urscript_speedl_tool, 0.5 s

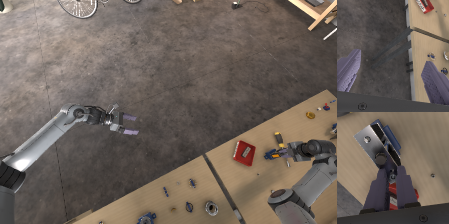R 667 824 97, 0 100 0, 7 0 -100, 16. L -183 711 236, 80 59 0, 28 -38 -88, 94. Base. Camera 971, 0 92 40, 100 0 0

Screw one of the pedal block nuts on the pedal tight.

speedl(in_tool([-0.002, 0.000, -0.001, 0.01, 0.00, -1.44]), a=5) # right
rq_move(211) # right
speedl(in_tool([0.000, 0.000, 0.000, 0.00, 0.00, 0.00]), a=5) # left
rq_move(0) # left
set_base([0.000, 0.000, 0.000])
